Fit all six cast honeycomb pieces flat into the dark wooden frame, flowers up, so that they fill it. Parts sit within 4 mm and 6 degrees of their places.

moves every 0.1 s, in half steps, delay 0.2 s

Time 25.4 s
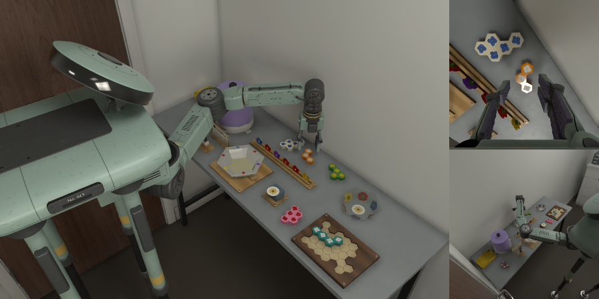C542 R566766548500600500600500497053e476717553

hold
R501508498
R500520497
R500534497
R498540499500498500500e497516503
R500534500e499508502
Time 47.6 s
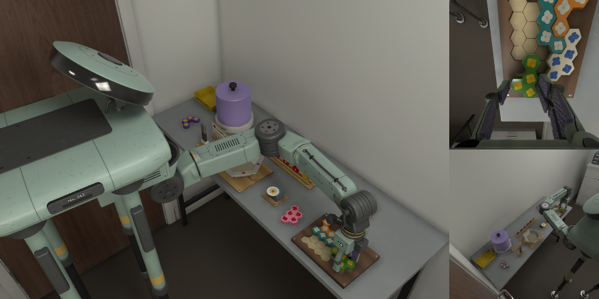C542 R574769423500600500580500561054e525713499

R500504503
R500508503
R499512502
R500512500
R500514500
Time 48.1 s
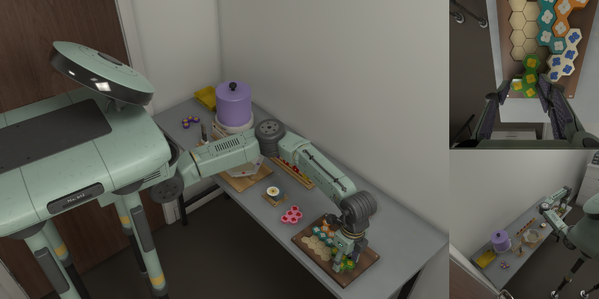C542 R574770424500600500580500561054e525714500

R500514500
R500512500
R500508500
R500504500
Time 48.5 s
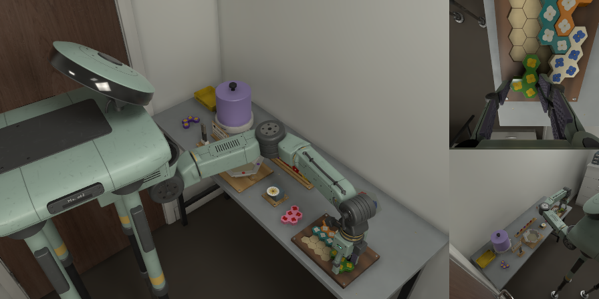C542 R574773424500600500580500560054e525715500

hold
hold
R500500500500500500510
R500500500500500500506
hold
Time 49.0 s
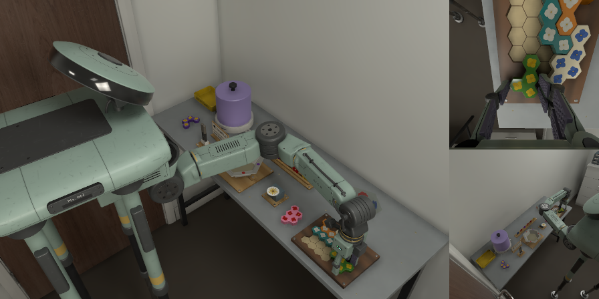C542 R574774424500600500580500561054e525716500

hold
hold
hold
R499486502
R496468507500498500535
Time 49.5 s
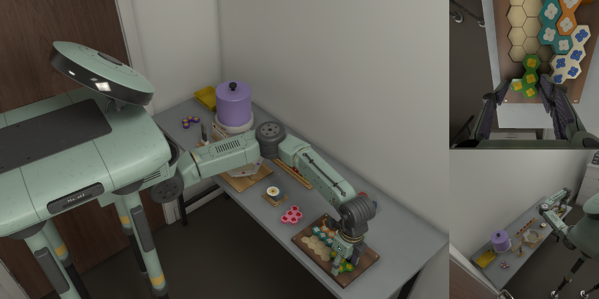C542 R574774424500600500580500561060e525716500

R483454527500496500500e487470525
R469454550500494500500e474470554
R457464571500494500500e464476572
R450480583499492502500e457484581
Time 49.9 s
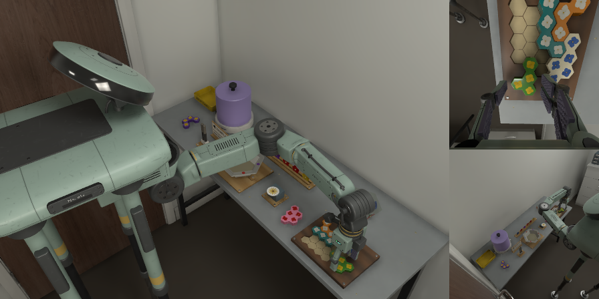C542 R572768426500600500579500562067e524712502

R447492583499492502500
R447498583502492501500
R447500583502494501500
R449502585500494503500e436500574
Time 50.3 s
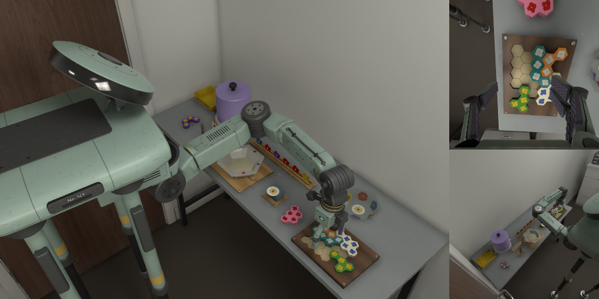C542 R560763446501600500575500567095e511709525

R447502586500492503500e430500572
R446502585500492503500e426504568
R452508574502494501500e430504556
R461514563502494501500
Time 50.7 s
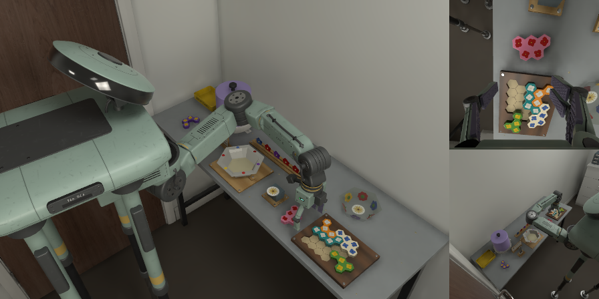C542 R548763464500600500571500571095e495709541

R474518544
R487520523499496502500
R495514506
R500504500502500501500
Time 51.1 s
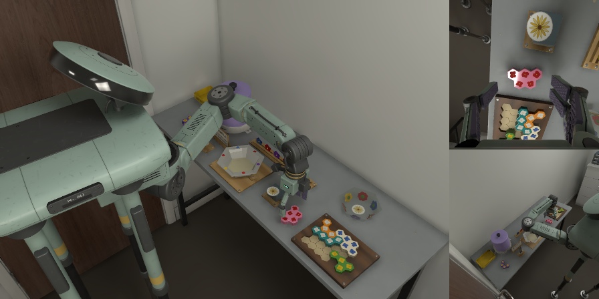C542 R541766476500600500568500573095e485712548

hold
hold
hold
hold
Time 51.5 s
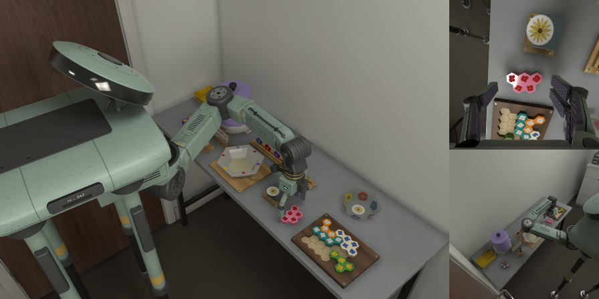C542 R541767476499600500568500574095e486712548

R502510501
R500522503
R500536503
R500542500
R501536498
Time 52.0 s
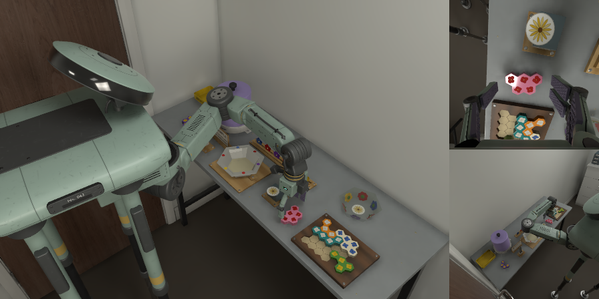C542 R541769477499600500568500574095e486713548

R500522500e499504502
R500512500
R500502500
hold
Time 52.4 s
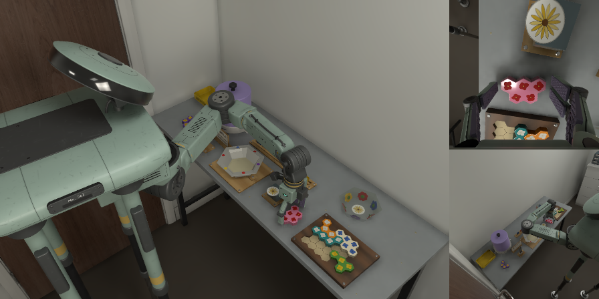C542 R541777477499600500568500574095e486717548

R500500500500500500475
hold
hold
hold
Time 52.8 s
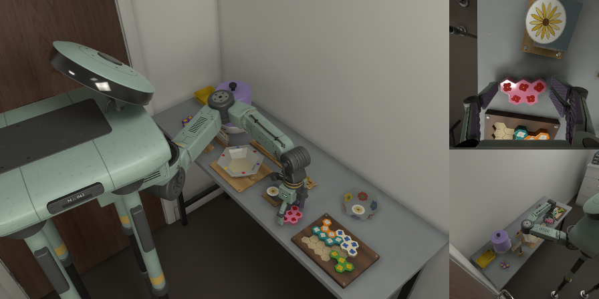C542 R541777477499600500568500574090e486717548

hold
hold
hold
hold
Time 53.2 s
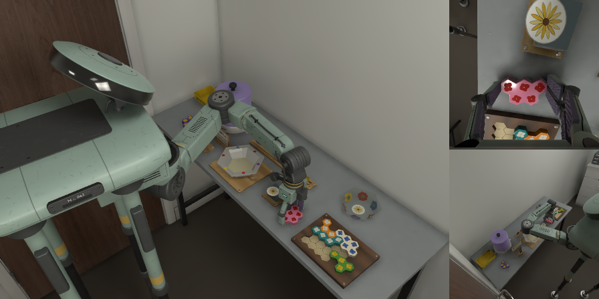C542 R541777477499600500568500574082e486717548

R500484500
R498466499500496500500
R501460496500484500500
R505466491500472500500
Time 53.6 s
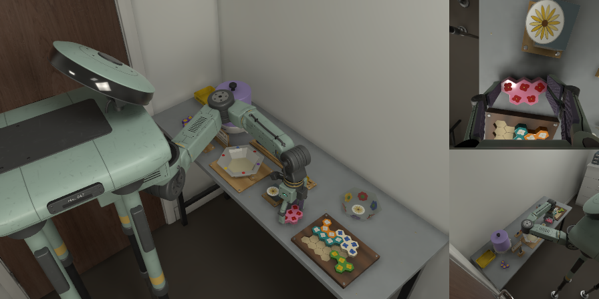C542 R541774477499600500567500574082e486715548

R510474482500468500500
R510478475500466500500e518474484
R511482470500464500500
R513486469500464500500
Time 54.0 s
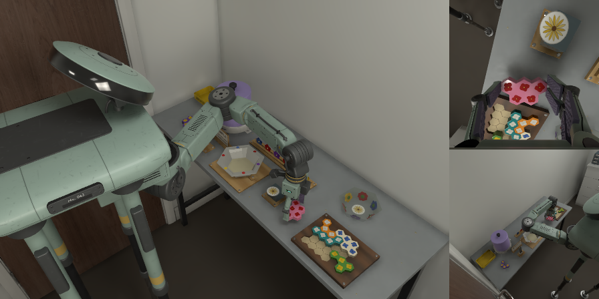C542 R542767473499600500547500588082e489710545

R514492467498464499500
R515494466498464499500
R514496467500466500500
R512496466500466500500e524482473
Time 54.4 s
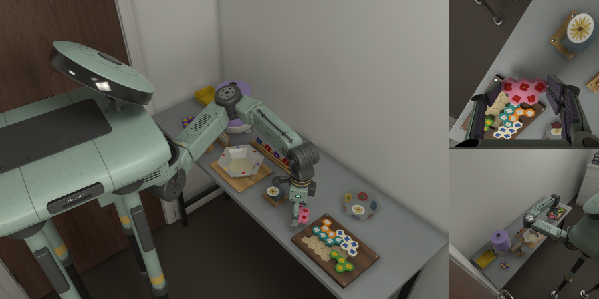C542 R545765467500600500524500597082e493708542

R514498465500464500500e524482473
R515498466498464499500e524488473
R514500467498466499500e522492477
R514500467500464500500e524488471
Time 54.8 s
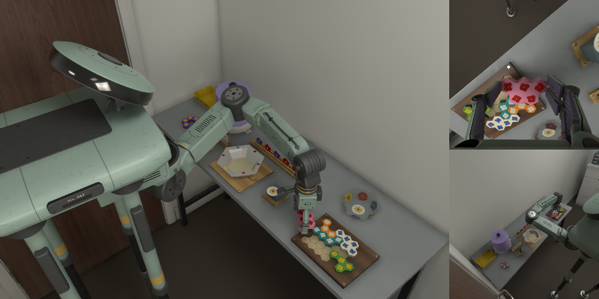C542 R548765458500600500494500600082e500704535

R515502466500464500500
R514504465498466499500
R514506467498466499500
R513510469500466500500
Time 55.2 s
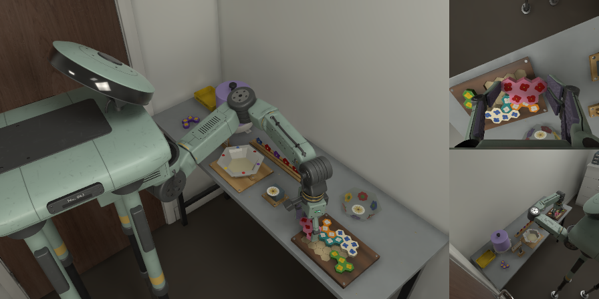C542 R552765451500600500467500594082e506702529

R510516475500466500500
R508520481498470499500e511498483
R505516488498480499500
R501510496500486500500
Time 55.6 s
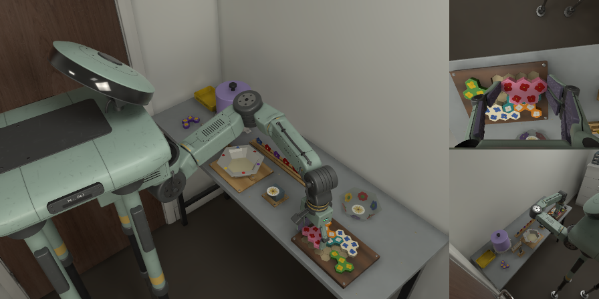C542 R554768445500600500447500585082e509703524

R500506500
hold
hold
hold
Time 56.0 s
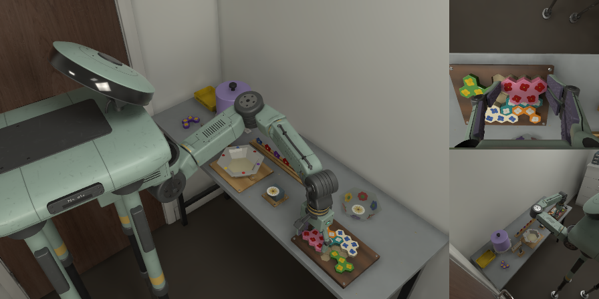C542 R554770444500600500439500580082e510703523

R500504500
R502508501
R500512500
R500514500
R500514500
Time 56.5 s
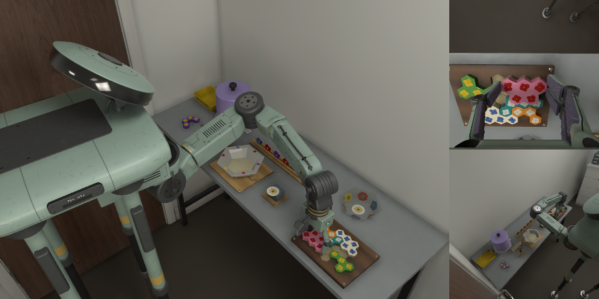C542 R554772444500600500440500580082e510703523

R500512500
R500512500
R500510500
hold
